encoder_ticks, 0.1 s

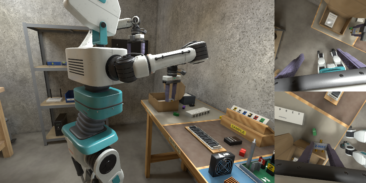R joints 108 39 -111 96 -77 79 -24, 486 -197 119, 0 0 -100, -98 22 0, 49. L joints 142 19 -113 78 -43 98 -127, 430 95 389, 0 0 -100, 0 -100 0, 128. Torso joints 395. Base. Camera -342 -677 422, 69 67 -26, 70 -71 2
3276,2489,781,3135,1175,2951,1770,49,3660,2259,767,2936,1564,3167,605,128,395,0,0,2048

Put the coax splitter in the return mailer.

3269,2452,802,3111,1178,2958,1685,41,3660,2260,767,2937,1564,3166,605,128,395,0,0,2048
